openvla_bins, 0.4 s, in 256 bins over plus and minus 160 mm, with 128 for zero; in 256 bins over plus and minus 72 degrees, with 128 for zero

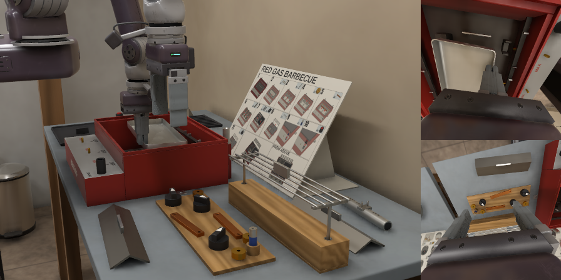R -74 -48 858, 1 96 27, -39 -24 89, 94. L -174 -3 1237, 0 96 27, -94 9 -32, 2. Base. Camera 439, -2 -96 -27

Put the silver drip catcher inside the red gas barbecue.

128 128 128 128 128 128 255 128 163 130 128 124 126 0 128 128 128
